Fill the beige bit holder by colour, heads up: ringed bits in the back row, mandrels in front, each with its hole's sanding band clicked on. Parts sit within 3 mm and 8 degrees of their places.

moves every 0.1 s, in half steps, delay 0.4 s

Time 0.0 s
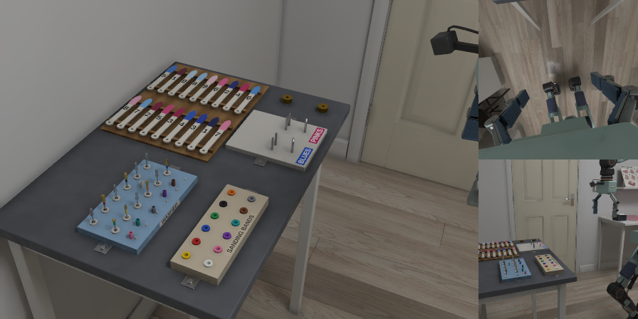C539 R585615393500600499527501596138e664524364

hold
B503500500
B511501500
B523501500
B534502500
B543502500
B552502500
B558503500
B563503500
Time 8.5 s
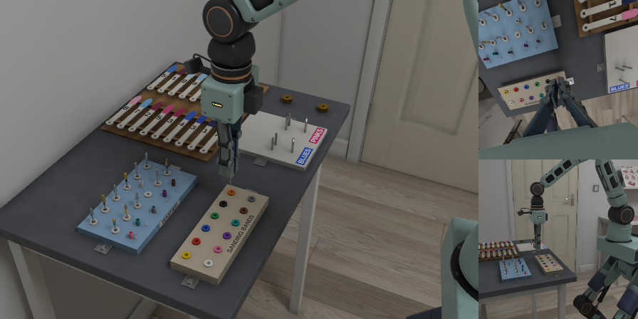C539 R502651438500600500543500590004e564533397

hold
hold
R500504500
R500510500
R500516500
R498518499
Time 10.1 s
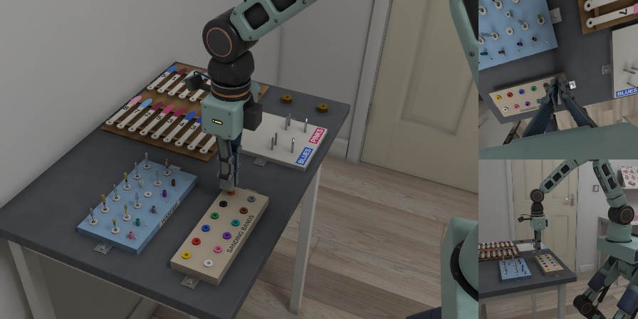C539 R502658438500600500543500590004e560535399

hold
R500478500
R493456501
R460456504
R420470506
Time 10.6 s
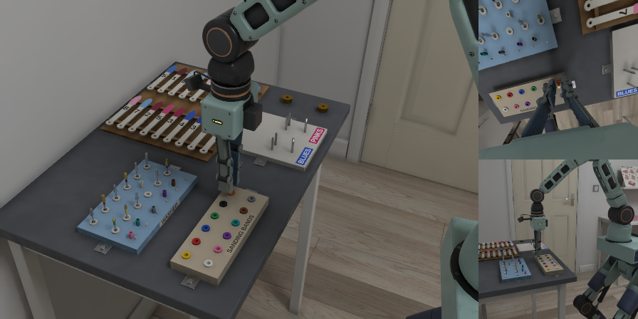C539 R502658438500600500543500590014e560535399

R400488507
R397498507
R394502508
R397502507499500502500
R400502507
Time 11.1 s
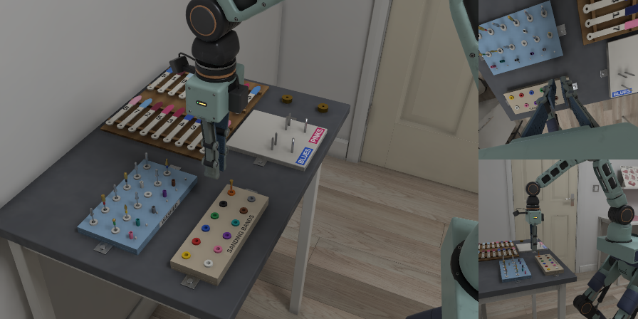C539 R493649438500600500543500590014e558536399

R404504507
R431508507
R457510505
R480506503
hold
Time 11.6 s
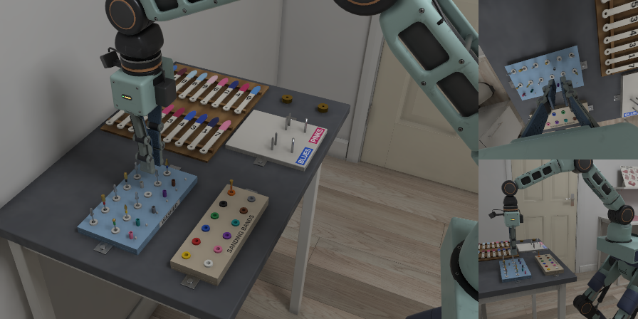C539 R465649440501600499543500590014e539552404

R500500500
hold
R500502500
R500514500
R500526500
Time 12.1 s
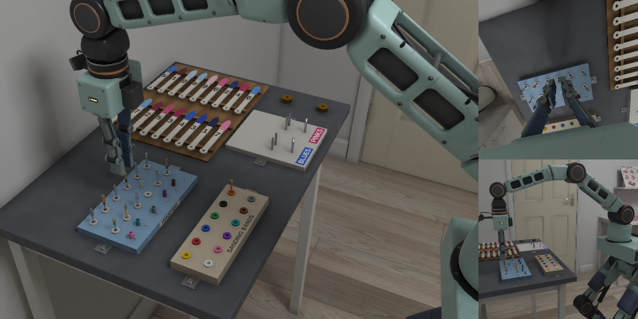C539 R454651441500600500542500591014e531562406

R499530502
R500524500
R500514500
R500506500
hold
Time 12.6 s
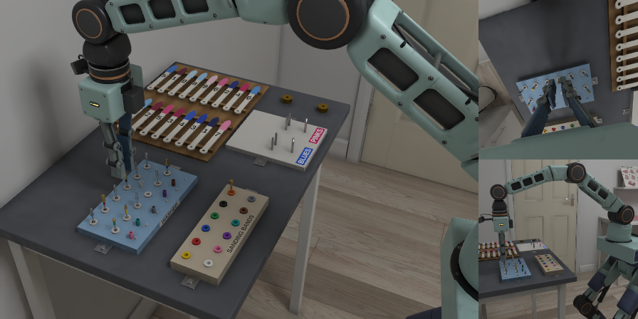C539 R454654441500600500543500591014e531562406

R500500500500500500486
hold
hold
hold
hold
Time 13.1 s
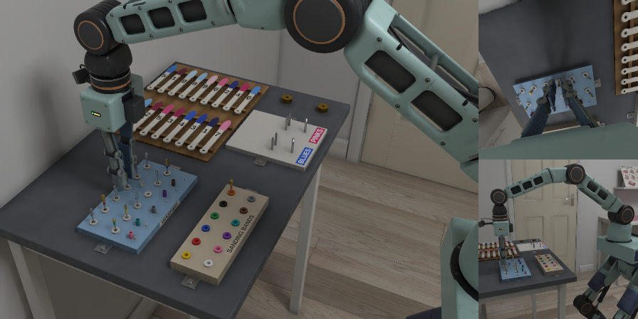C539 R454658441500600500543500591014e530563406

hold
R500482500
R504460500
R523442494
R545440487
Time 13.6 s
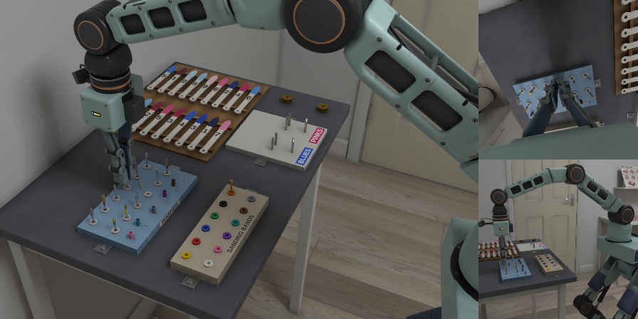C539 R454658441500600500543500591004e530563406

R568458481
R585482479
R592498478
R592500475
R592500475
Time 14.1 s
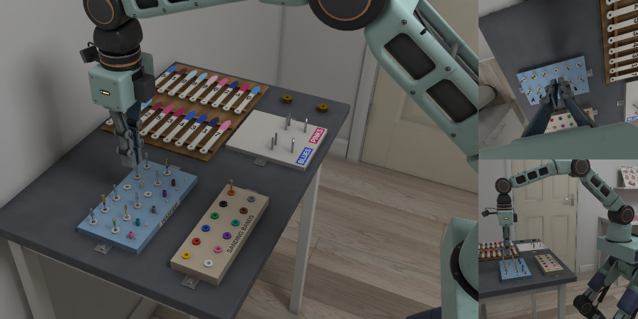C539 R461646439499600500543500591004e536555404

R591504477
R583516480
R570530482
R542534488
R516530495
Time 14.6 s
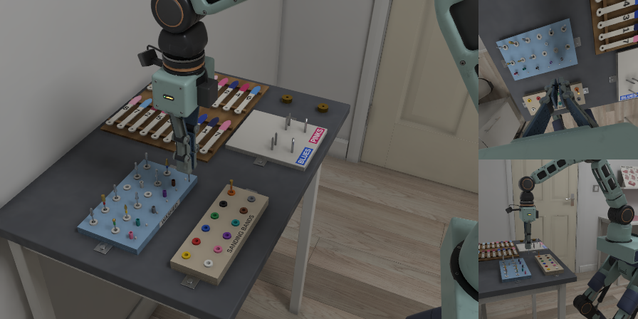C539 R486645433499600500543500590004e555537397

R503518499
hold
hold
R498504499
R498508499
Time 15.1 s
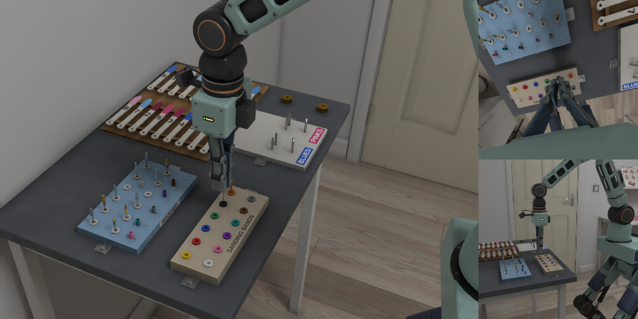C539 R499652430500600500543500590004e562533395

R500514500
R500520500
R500520500
R500518500
hold
R500504500
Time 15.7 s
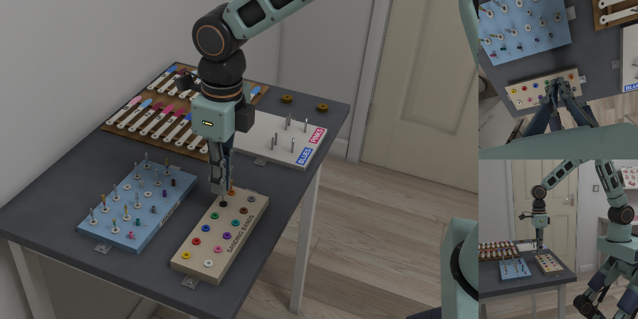C539 R499654430500600500543500590004e561534395

hold
hold
R500500500500500500510
R500500500500500500508
hold
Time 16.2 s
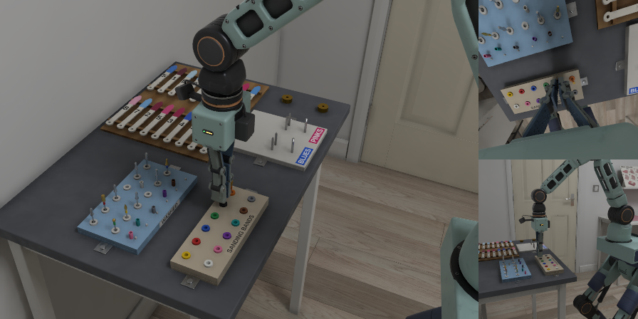C539 R499658430500600500543500590004e559535396

hold
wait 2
R500478500
R493456496
R460456486
R426472473
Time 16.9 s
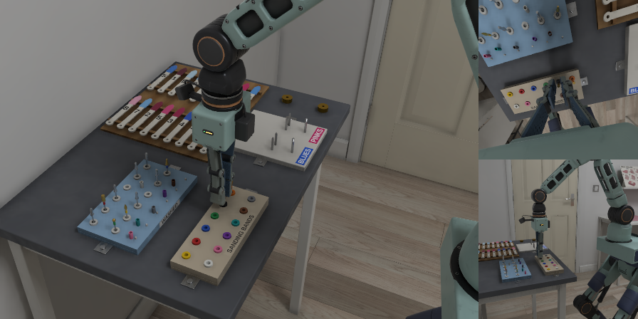C539 R499658430500600500543500590014e559535396

R407488466
R403496466
R399502464
R403502466
R407502467
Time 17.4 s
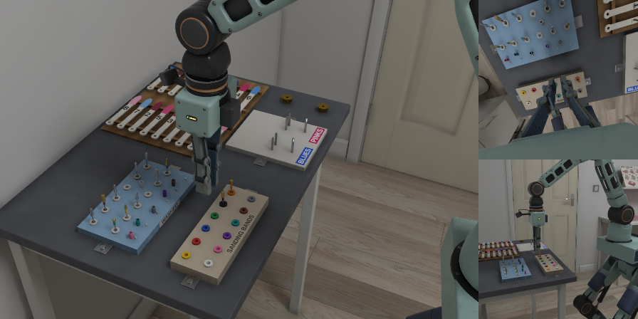C539 R490650427500600500543500590014e558535394

R411504467
R434510475
R462512487
R482508495
hold
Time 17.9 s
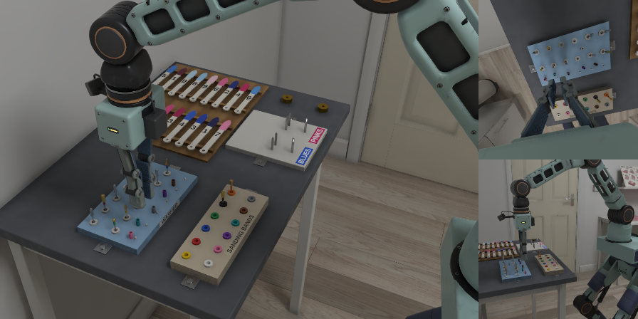C539 R463649417501600500543500590014e541547393

hold
hold
hold
hold
R500514500
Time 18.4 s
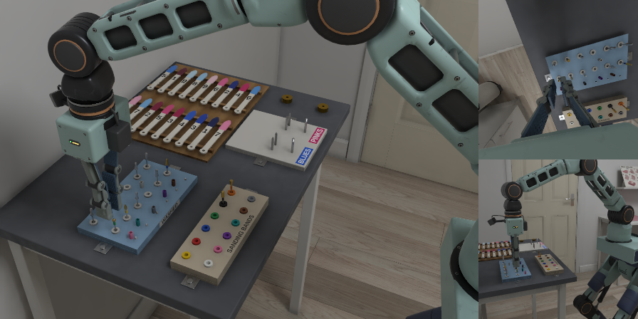C539 R453651414500600500543500590014e533554393

R502528501
R499530502
R499524502
R500516500
hold
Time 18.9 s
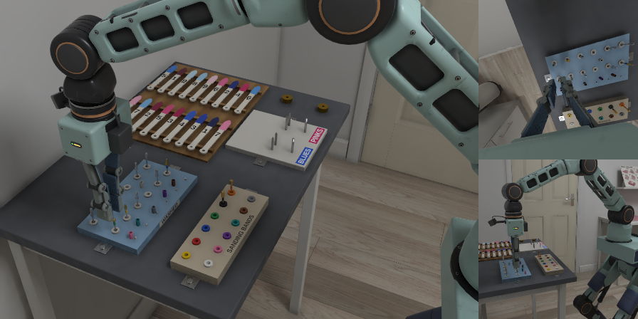C539 R453653414500600500543500590014e533554393

hold
R500500500500500500486
hold
hold
hold
hold
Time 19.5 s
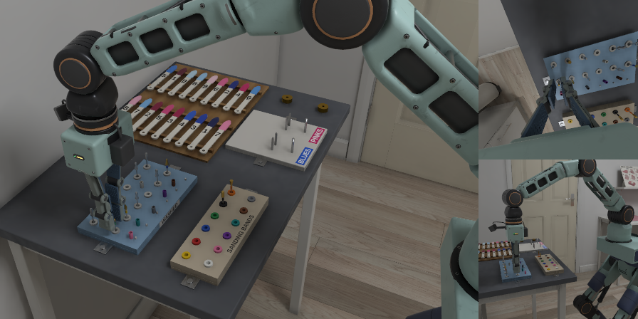C539 R453658414500600500543500590014e532555393

hold
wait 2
R500476500
R506452501
R532440508
R561444513
